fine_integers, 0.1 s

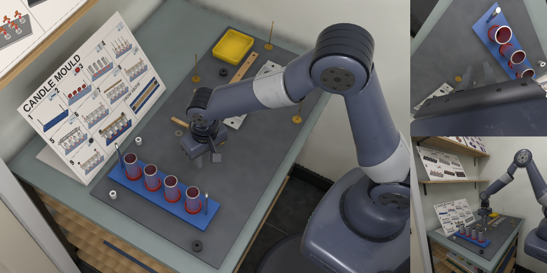R 476 153 142, 0 1 -100, 28 96 1, 24. Base. Camera 102 642 1166, 34 -44 -83, -79 -62 1
47615,15310,14179,-4437,-31054,-107,2435,0,0,0

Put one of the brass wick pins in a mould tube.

49412,10272,14818,-5798,-30890,-1,2435,0,-9,3
